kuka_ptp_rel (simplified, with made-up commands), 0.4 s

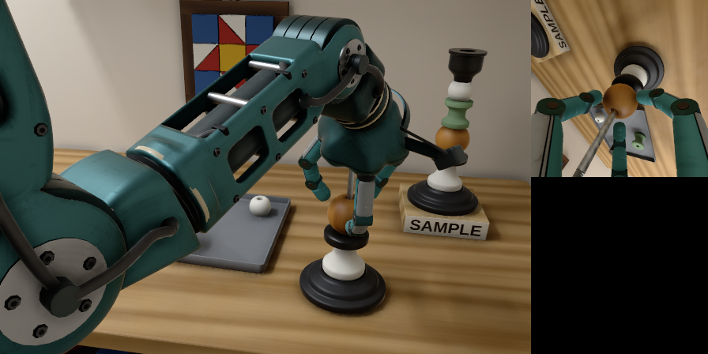R joints 23 4 109 0 -56 -155, 510 -140 987, 39 12 -91, -73 65 -23, 52, tips 0 -35 152, 30 17 153, -29 17 152. Torso joints 817. Base. Camera -19 -210 1249, 87 30 -40, 33 -95 1

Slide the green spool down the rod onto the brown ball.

PTP_REL {A1 3.88, A2 1.27, A3 16.08, A4 3.35, A5 -17.46, A6 -3.08}
GRIP(59.6)
SET_thumb({thumb_x 0.0, thumb_y -1.5, thumb_z 0.0})
SET_index({index_x 2.9, index_y 1.5, index_z 0.0})
SET_middle({middle_x -2.5, middle_y 2.3, middle_z -0.1})
